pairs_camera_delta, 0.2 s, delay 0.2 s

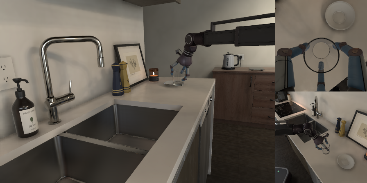R 264 -107 1200, -18 74 65, 98 19 6, 73, tips 0 -44 146, 39 22 146, -39 23 146. Camera 1232, -5 -97 -25

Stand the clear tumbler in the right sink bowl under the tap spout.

position x=-17 y=+5 z=-15 rotation rx=-0.1 ry=-1.5 rz=-0.4 grip=-15 thumb thumb_x=+0 thumb_y=+21 thumb_z=-5 index index_x=-29 index_y=-20 index_z=-11 middle middle_x=+27 middle_y=-13 middle_z=-8
